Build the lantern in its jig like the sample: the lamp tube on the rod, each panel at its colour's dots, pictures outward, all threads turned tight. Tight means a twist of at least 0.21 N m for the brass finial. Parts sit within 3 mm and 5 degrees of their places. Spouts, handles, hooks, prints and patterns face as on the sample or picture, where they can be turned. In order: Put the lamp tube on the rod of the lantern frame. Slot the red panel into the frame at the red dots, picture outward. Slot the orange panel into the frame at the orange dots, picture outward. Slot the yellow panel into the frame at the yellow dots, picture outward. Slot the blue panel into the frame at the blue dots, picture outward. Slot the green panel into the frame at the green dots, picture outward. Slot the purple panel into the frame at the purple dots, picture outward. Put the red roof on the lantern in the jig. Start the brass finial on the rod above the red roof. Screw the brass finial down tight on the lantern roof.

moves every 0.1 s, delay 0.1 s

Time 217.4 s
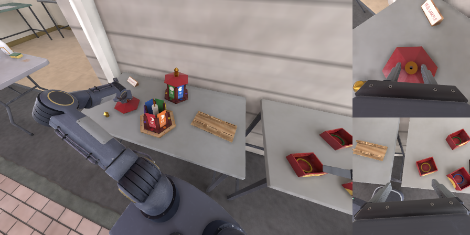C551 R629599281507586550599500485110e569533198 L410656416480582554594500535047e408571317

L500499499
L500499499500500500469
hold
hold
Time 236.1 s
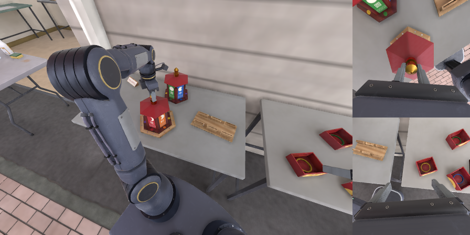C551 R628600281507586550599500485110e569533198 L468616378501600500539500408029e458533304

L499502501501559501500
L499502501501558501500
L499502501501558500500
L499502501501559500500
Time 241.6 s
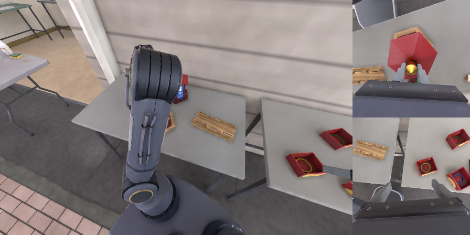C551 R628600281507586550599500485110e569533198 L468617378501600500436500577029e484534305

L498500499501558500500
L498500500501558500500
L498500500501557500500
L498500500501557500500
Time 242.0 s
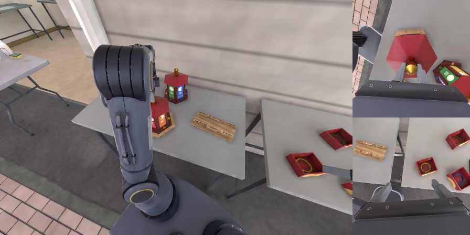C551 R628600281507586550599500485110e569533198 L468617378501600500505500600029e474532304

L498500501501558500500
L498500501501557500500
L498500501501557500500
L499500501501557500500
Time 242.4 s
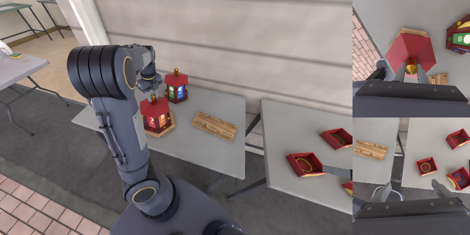C551 R628600281507586550599500485110e569533198 L468617378500600500583500556029e464532304

L499500501501558500500
L499500501501558500500
L499500502501558500500e496501500
L500500502501558500500
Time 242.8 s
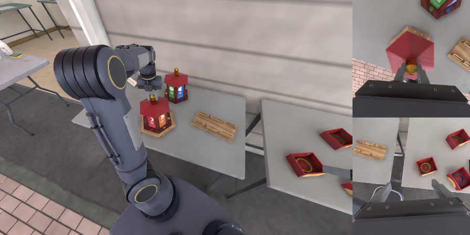C551 R628600281507586550599500485110e569533198 L468617377500600500597500476029e461533304

L500500501501558500500
L500500501501557500500
L500500501501557500500
L500500501501558500500
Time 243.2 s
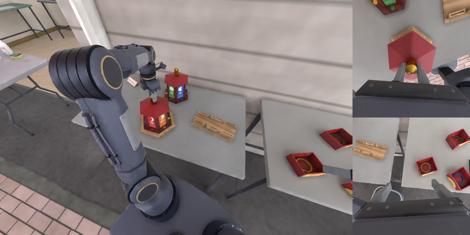C551 R628600281507586550599500485110e569533198 L468617378500600500547500412029e458533304

L500500501501557500500
L500500501501557500500
L500500500501557500500
L500500500501557500500
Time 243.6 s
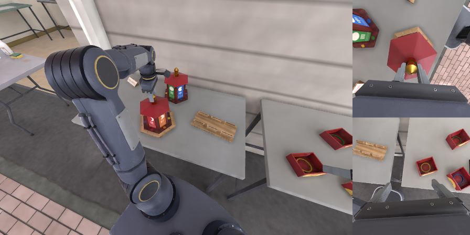C551 R628600281507586550599500485110e569533198 L468617378500600500466500406029e456534304

L500500500501558500510
L500500500501559500500
L500500500501553500500
L500500499501534500500
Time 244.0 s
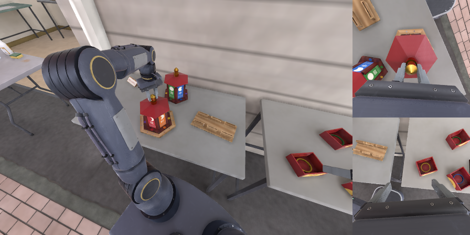C551 R628600281507586550599500485110e569533198 L468617378501600500412501453029e455534304

L499500499501513500500
hold
L500499500500500500500
hold
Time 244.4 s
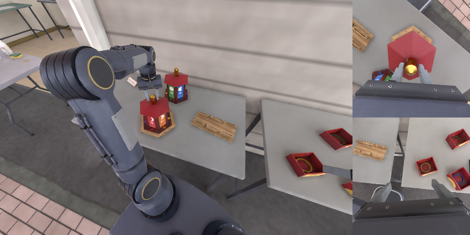C551 R628600281507586550599500485110e569533198 L468617378500600501402501482039e454534304

hold
hold
L499500498500477500500
L499500498500454500500e505498499
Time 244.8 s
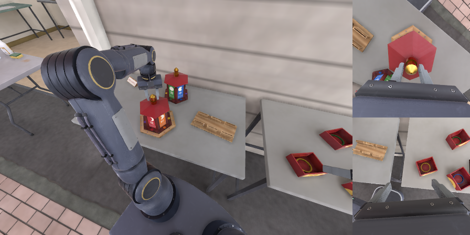C551 R628600281507586550599500485110e569533198 L468617378500600500402500479039e455534304

L500499499500443499500
L500499500500441499500
L499499500500442500500
L499499499500442500500
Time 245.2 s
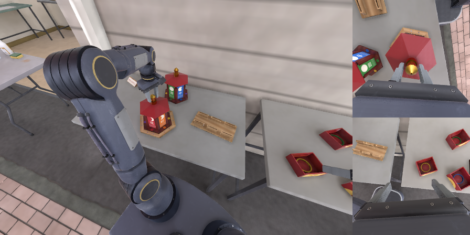C551 R628600281507586550599500485110e569533198 L468617378501600500440501420039e456534304

L500499499500442500500
L500500499500443500500
L499500499500442500500
L499499499500442499500e507499498
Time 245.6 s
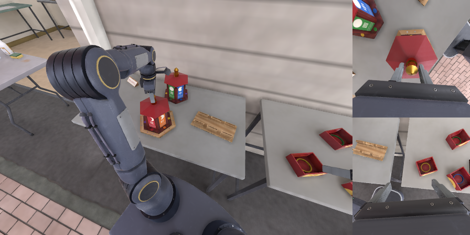C551 R628600281507586550599500485110e569533198 L468617378500600500529500404039e458533304

L500499499500443499500
L500499499500443500500
L500499499500443500500
L499499499500442500500
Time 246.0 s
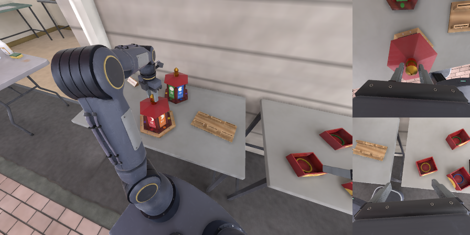C551 R628600281507586550599500485110e569533198 L468617378500600500590500456039e461533304

L499500499500441500500
L500500499500442499500e512499500
L500500499500442499500
L500499499500443500500
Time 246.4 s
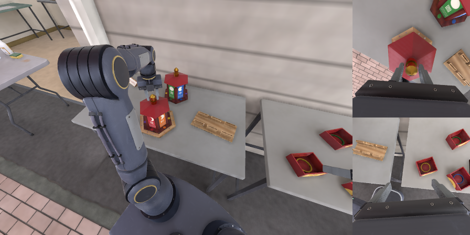C551 R629600281507586550599500485110e569533198 L468617378501600500596499529039e464533304

L499499499500442500500
L500499499500442500500
L500500499500443500500e521500500
L500500499500443500500
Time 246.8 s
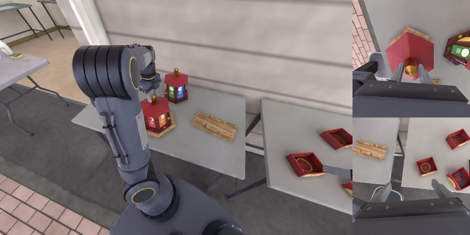C551 R628600281507586550599500485110e569533198 L468617378500600500543500590039e470532304

L499499499500443499500
L499499499501442499500
L499499499500442500500
L500500499500442500500e536508505
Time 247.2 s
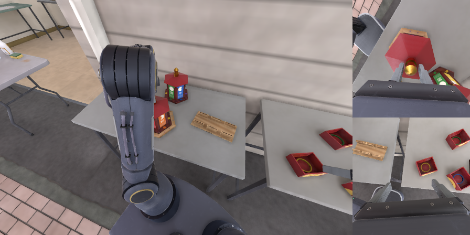C551 R628600281507586550599500485110e569533198 L468617378501600501463500593039e480533304

L500500499500445500500
L500500499500450500461
L499499499500467500500
L499499499500485500500
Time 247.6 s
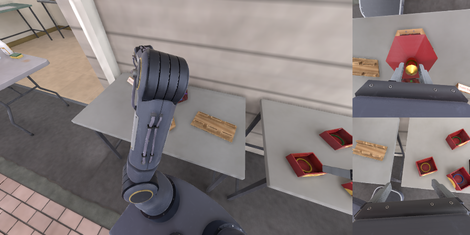C551 R628600281507586550599500485110e569533198 L468617378500600501407500538039e494537307

L499500499500496500500
L499500499500499500500
hold
hold
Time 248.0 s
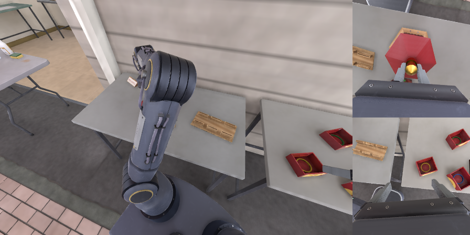C551 R628600281507586550599500485110e569533198 L468617378500600501403500524029e496538307

hold
hold
hold
L499500499500523500500
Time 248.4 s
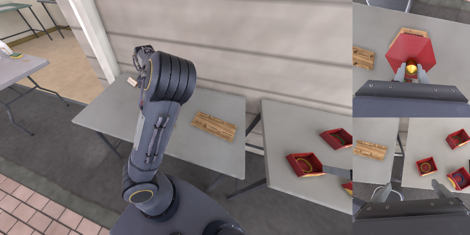C551 R628600281507586550599500485110e569533198 L468617378500600501403500524029e496538307

L499500499500546500500
L499500499500557500500
L499500500500557500500
L499500500500557500500
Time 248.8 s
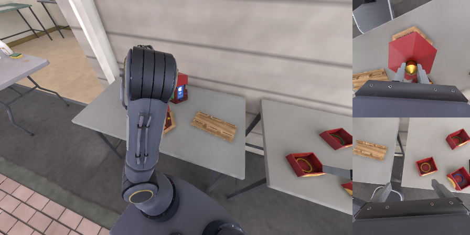C551 R628600281507586550599500485110e569533198 L468617378500600500436500577029e487535305

L499500500500558500500
L498500500500557500500
L498500500501558500500
L498500500501558500500
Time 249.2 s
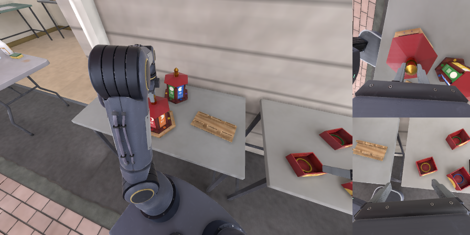C551 R628600281507586550599500485110e569533198 L468617378500600500514500599029e474532304

L499500500500557500500
L499500500501557500500
L499500500501558500500
L499500501501558500500
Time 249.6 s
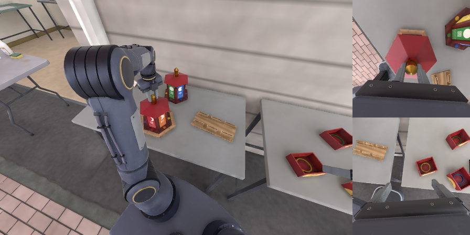C551 R628600281507586550599500485110e569533198 L468617378501600500583499555029e466532304

L499500501501557500500
L499500501501558500500
L499500501501558500500
L499500501501558500500
